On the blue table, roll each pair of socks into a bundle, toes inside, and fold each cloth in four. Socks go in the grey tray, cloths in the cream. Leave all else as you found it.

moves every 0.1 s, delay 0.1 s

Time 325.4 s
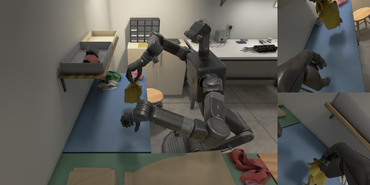C534 R492626471491600499402490483001t516543622i521558625m504558624r487555622l473556609e529590556 L493661411499600503555503416031t515476624i521430625m504430625r487430622l473428609e577633375

hold
hold
hold
hold
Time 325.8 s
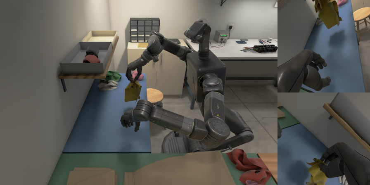C534 R492626471490599498402490483001t516543622i521558625m504558624r487555622l473556609e529589556 L492661411499600503555503416031t515476624i521430625m504430625r487430622l473428609e577633375

hold
hold
hold
hold
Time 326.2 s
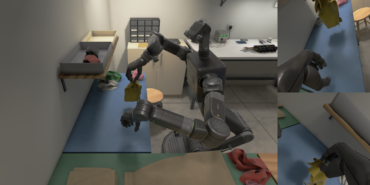C534 R492626471490599498402490483001t516543622i521558625m504558624r487555622l473556609e529589556 L492661411499600503555503416031t515476624i521430625m504430625r487430622l473428609e577633375

hold
hold
hold
hold
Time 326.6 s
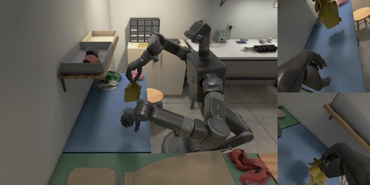C534 R492626471490600498402490483001t516543622i521558625m504558624r487555622l473556609e529589556 L492661411499600503555503416031t515476624i521430625m504430625r487430622l473428609e577633375

hold
hold
hold
hold
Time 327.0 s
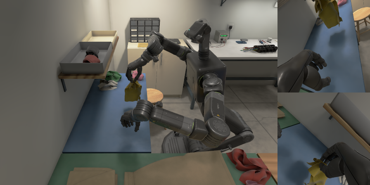C534 R492626471490600498402490483001t516543622i521558625m504558624r487555622l473556609e529589556 L492661411499600503555503416031t515476624i521430625m504430625r487430622l473428609e577633375

hold
hold
hold
hold
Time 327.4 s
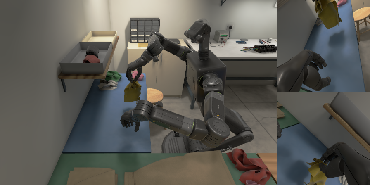C534 R492626471490600498402490483001t516543622i521558625m504558624r487555622l473556609e529589556 L492661411499600503555503416031t515476624i521430625m504430625r487430622l473428609e577633375

hold
hold
hold
hold
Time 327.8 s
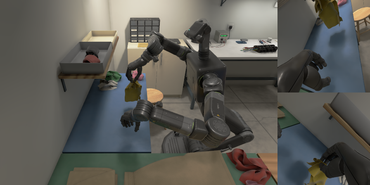C534 R492626471490599498402490483001t516543622i521558625m504558624r487555622l473556609e529589556 L492661411499600503555503416031t515476624i521430625m504430625r487430622l473428609e577633375

hold
hold
hold
hold
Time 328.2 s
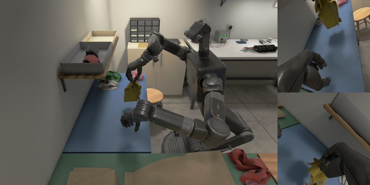C534 R492626471490599498402490483001t516543622i521558625m504558624r487555622l473556609e529589556 L492661411499600503555503416031t515476624i521430625m504430625r487430622l473428609e577633375

hold
hold
hold
hold
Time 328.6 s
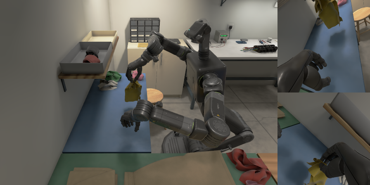C534 R492626471490599498402490483001t516543622i521558625m504558624r487555622l473556609e529589556 L492661411499600503555503416031t515476624i521430625m504430625r487430622l473428609e577633375

hold
hold
hold
hold
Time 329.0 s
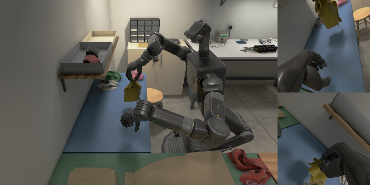C534 R492626471490600498402490483001t516543622i521558625m504558624r487555622l473556609e529589556 L492661411499600503555503416031t515476624i521430625m504430625r487430622l473428609e577633375

hold
hold
hold
R501500501494500500500
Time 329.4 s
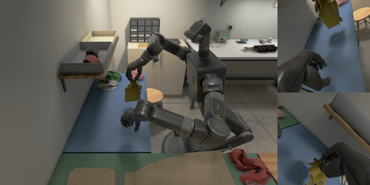C534 R492626471490599498402490483001t516543622i521558625m504558624r487555622l473556609e529589556 L492661411499600503555503416031t515476624i521430625m504430625r487430622l473428609e577633375

R501501501488500499500
R501502501485501498500
R501503500485501498500
R501503500486501499500
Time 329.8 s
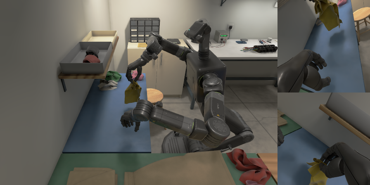C534 R492627470492598481402489486001t516543622i521558625m504558624r487555622l473556609e527592562 L492661411499600503555503416031t515476624i521430625m504430625r487430622l473428609e577633375

R501502500486501498500
R501502500485501498500
R501503500485501499500
R501503500485501499500
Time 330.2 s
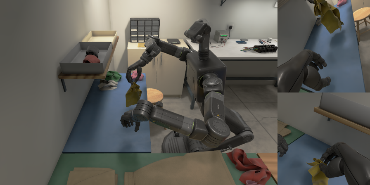C534 R492628469494592461401489489001t516543622i521558625m504558624r487555622l473556609e524599569 L492661411499600503555503416031t515476624i521430625m504430625r487430622l473428609e577633375

R501504500486500498500e497515516
R501508505486500497500
R501511512487500497500
R500513515487500497500
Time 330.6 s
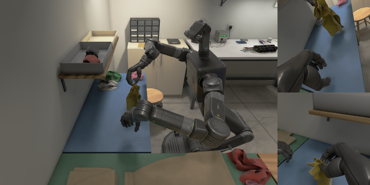C534 R492631469496582442401490492001t516543622i521558625m504558624r487555622l473556609e523606576 L492661411499600503555503416031t515476624i521430625m504430625r487430622l473428609e577633375

R500513515488500497500
R500513517491500498500
R500512519494499499500
R500511520495499499500
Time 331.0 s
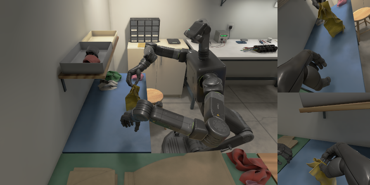C534 R492637476499572430400493493001t516542622i521558625m504558624r487555622l473556609e523618588 L492661411499600503555503416031t515476624i521430625m504430625r487430622l473428609e577633375

R500511520495499499500
R499511521496500499500e508513522
R499512521496500499500e509511522 L501499503r500501500l500501500
R500514521497499500500 L500499511500497500500t500496500i500502500m500501500
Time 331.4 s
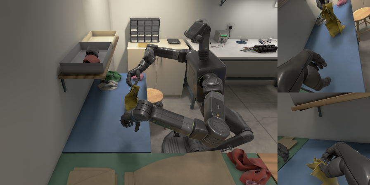C534 R491642484501567426400494493001t516542622i521558625m504558624r487555622l473556609e526625598 L492661411499600503555503416031t515476624i521430625m504430625r487430622l473428609e577633375

R500516521498499500500 L500500521500494500500t500499500m500502500r500501500
R500516522 L500501527499494500500t500497500i500501500m500501500r500501500l500501500
R500517522499500500500 L499501527499494500500t500495499i500503500m500502500r500501500l500502500
R500517522499500500500 L499500526500493500500t500499500i499500500m499500500r500501500
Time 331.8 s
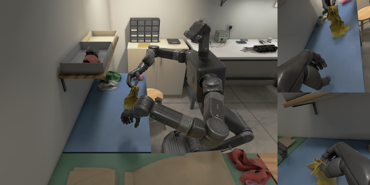C534 R491648492502565424400494493001t516542622i521558625m504558624r487555622l473556609e531630607 L492662418499600502560503420027t515474624i521432625m504431625r487431622l473429609e576633375

R499517521499500500500 L499501526500493500500t500496499i500503500m500501500r500502500l500502500
R500517521498500500500 L500501527500493501500t500502500i500500501m500499500
R500517522e516507519 L499501527500493501500t500497500i500502500m500501500r500502500l500501500
R500517522499500499500 L499501526499494500500t500502501i500501500m500502500
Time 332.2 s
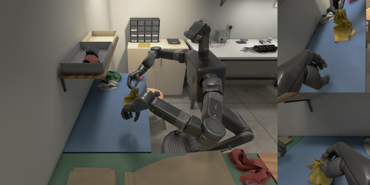C534 R490657502502563422400494493001t516542622i521558625m504558624r487555622l473556609e537636615 L491663431498600502569503428024t515471624i521434626m504432625r487433622l472431609e574634376

R499516521499499499500 L499501526499493500500t500499500i500503499m500501500r500502500l500502500
R499515520 L499502531500491500500t500495499i500505499m500502500
R500512519 L499503537500488500500t500498500i500502500m500504500r500502500l500503500e481501509
R500511518 L499505539500487500500t500499500m500501500r500502500
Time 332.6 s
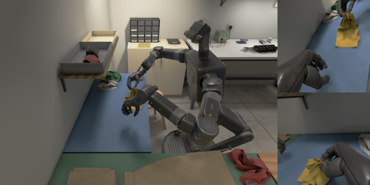C534 R490664510503562422400495492001t516542622i521558625m504558624r487555622l473556609e544638622 L490664444498600501577502437018t515469623i521438625m504434625r487435622l472433609e568635379

R500511518 L499504539500487500500t500502501i500500501m500501500r500502500l500503500
R500512518 L499505539500487500500r500502500
R500511516 L499504536500487501500t500496499i500503499m500502500
R500506510 L500502522501492501500t500501500i500501499m500501500
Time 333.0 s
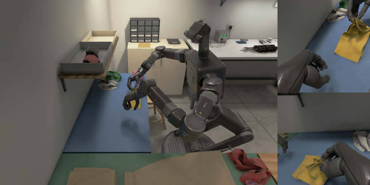C534 R489669518503562422400495492001t516542622i521558625m504558624r487555622l473556609e549639627 L489667460498600500588502453018t515470624i521438626m504435625r487437622l472436609e557637385

L501499508501497500500t500496499i500503499
Lt500501501i500499501m500502501
L501499499500500500500t500499500i500499500m500501500
Lt500495498i500502499m500502499
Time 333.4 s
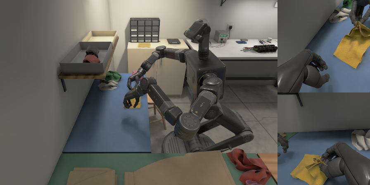C534 R489670520503562422400495492001t516542622i521558625m504558624r487555622l473556609e551639628 L489667464498600501590502457014t515467624i521439625m504437626r487438621l472436609e553638388

Lt500501500i500499500m500501500
Lt500502501
R500499499 L501499499i500498501
hold
R501499500
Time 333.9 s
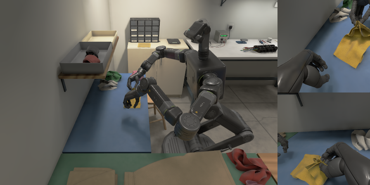C534 R489671519503562422400495492001t516542622i521558625m504558624r487555622l473556609e551639628 L489667464498600501590502457014t515468624i521439625m504438626r487438621l472436609e553638388

hold
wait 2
R501497500 L501497500
R501492500500500501500e503501499 L502492500e501498502
R501486500e506500498 L502486500e502494504
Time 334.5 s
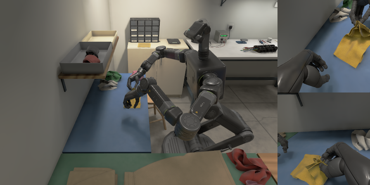C534 R489670519503562422400495492001t516542622i521558625m504558624r487555622l473556609e551639628 L489667464498600501590502457015t515468625i521438625m504438626r487438621l472436609e553638388

R502481500e507494497 L502481501500500501500e503490505
R502477500e507490496 L502477501e503486506
R501473500e507487496 L501473500e503483506
R501472500e506485496 L500473500e502482506
